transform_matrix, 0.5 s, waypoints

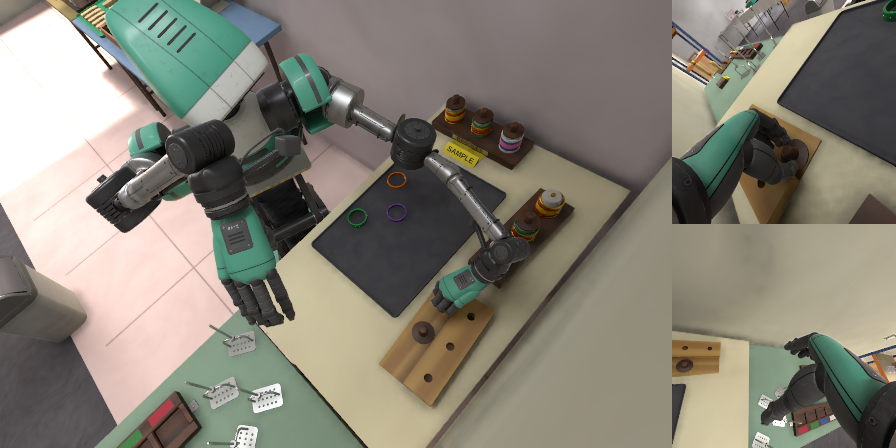R 587 -18 471, 0 0 -100, 99 -17 0, 96, tips 15 -12 123, 21 106 124, 4 106 125, -13 107 122, -28 104 102. L 610 291 36, -1 -2 -100, 11 99 -2, 30, tips 15 -24 125, 21 -68 126, 4 -69 125, -12 -71 121, -28 -71 109. Base. Camera 865 65 985, -53 5 -85, 40 89 -20
right matrix: 0.172 0.985 0.002 0.587 0.985 -0.172 0.000 -0.018 0.000 0.002 -1.000 0.471; gripper: 0.096; thumb: 0.015 -0.012 0.123; index: 0.021 0.106 0.124; middle: 0.004 0.106 0.125; ring: -0.013 0.107 0.122; little: -0.028 0.104 0.102
left matrix: -0.994 0.106 -0.008 0.610 0.106 0.994 -0.023 0.291 0.006 -0.023 -1.000 0.036; gripper: 0.030; thumb: 0.015 -0.024 0.125; index: 0.021 -0.068 0.126; middle: 0.004 -0.069 0.125; ring: -0.012 -0.071 0.121; little: -0.028 -0.071 0.109
base: 0.000 0.000 0.000

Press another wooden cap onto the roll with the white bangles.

right matrix: 0.172 0.985 0.003 0.586 0.985 -0.172 0.000 -0.018 0.000 0.003 -1.000 0.471
left matrix: -0.994 0.107 -0.007 0.610 0.107 0.994 -0.021 0.291 0.004 -0.022 -1.000 0.033; gripper: 0.002; thumb: 0.015 -0.031 0.124; index: 0.021 -0.057 0.126; middle: 0.004 -0.059 0.125; ring: -0.012 -0.063 0.121; little: -0.028 -0.061 0.109
